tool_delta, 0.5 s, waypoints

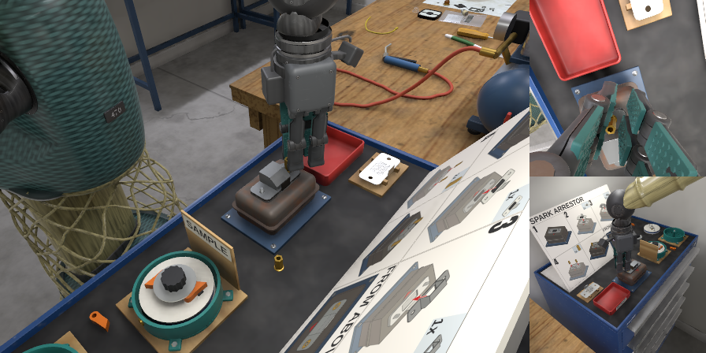R 35 348 436, 1 100 0, 23 0 -97, 14. Camera 438, -4 67 74, 100 5 0

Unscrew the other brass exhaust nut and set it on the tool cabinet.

R498488499500500438486
